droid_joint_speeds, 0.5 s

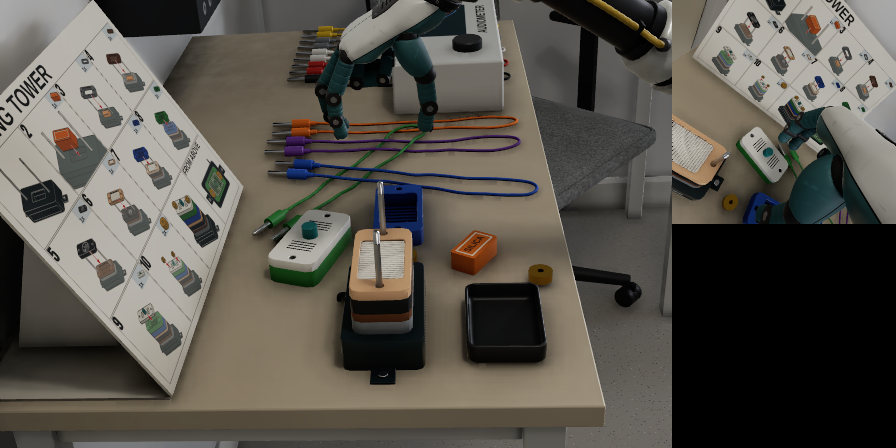R joints 31 25 95 19 -89 6, 557 -390 1035, -1 -4 -100, 99 -11 0, 69, tips 15 5 124, 23 89 125, 6 89 125, -10 40 66, -21 39 60. Torso joints 424. Base. Camera 599 524 1441, 1 -87 -50, -100 3 -8

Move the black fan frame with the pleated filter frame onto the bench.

[-0.01, -0.55, -0.03, -0.56, 0.04, -0.06, 0.27, 0.000, 0.000, 0.000, 0.000, 0.000, 0.000, 0.000, 0.000, 0.000, 0.000, 0.000, 0.000, 0.000, 0.000, 0.000, 0.000, 0.000, 0.000, 0.000]
